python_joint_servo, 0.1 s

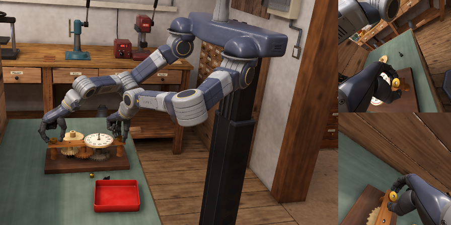R joints 11 54 -53 63 12 -76 53, 655 -105 121, 0 0 -100, 96 -28 0, 33, tips 15 23 125, 24 71 125, 7 71 125, -10 41 66, -22 40 58. L joints 25 79 -106 97 80 -39 -7, 404 -51 119, 1 1 -100, -17 99 0, 32, tips 15 -23 124, 24 -70 125, 6 -71 125, -10 -40 65, -22 -40 57. Torso joints 693. Base. Camera 870 1187 777, -44 -81 -38, -89 45 9
right.servo_j([0.192, 0.935, -0.932, 1.105, 0.204, -1.325, 0.928])
right.gripper.move(0.033)
right.move_thumb(0.015, 0.023, 0.125)
right.move_index(0.024, 0.071, 0.125)
right.move_middle(0.007, 0.071, 0.125)
right.move_ring(-0.010, 0.041, 0.066)
right.move_little(-0.022, 0.040, 0.058)
left.servo_j([0.428, 1.371, -1.858, 1.687, 1.395, -0.676, -0.119])
left.gripper.move(0.032)
left.move_thumb(0.015, -0.023, 0.124)
left.move_index(0.024, -0.070, 0.125)
left.move_middle(0.006, -0.071, 0.125)
left.move_ring(-0.010, -0.040, 0.065)
left.move_little(-0.022, -0.040, 0.057)
torso.move(0.693)
base.move(0.000, 0.000, 0.000)

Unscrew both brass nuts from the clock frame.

right.servo_j([0.079, 0.973, -0.895, 1.000, 0.099, -1.462, 1.198])
right.gripper.move(0.031)
right.move_thumb(0.016, 0.026, 0.125)
right.move_index(0.024, 0.068, 0.125)
right.move_middle(0.007, 0.069, 0.125)
right.move_ring(-0.010, 0.040, 0.066)
right.move_little(-0.021, 0.039, 0.059)
left.servo_j([0.400, 1.325, -1.779, 1.556, 1.701, -0.813, -0.655])
left.gripper.move(0.030)
left.move_thumb(0.015, -0.026, 0.124)
left.move_index(0.024, -0.068, 0.125)
left.move_middle(0.006, -0.068, 0.125)
left.move_ring(-0.010, -0.040, 0.066)
left.move_little(-0.022, -0.040, 0.058)
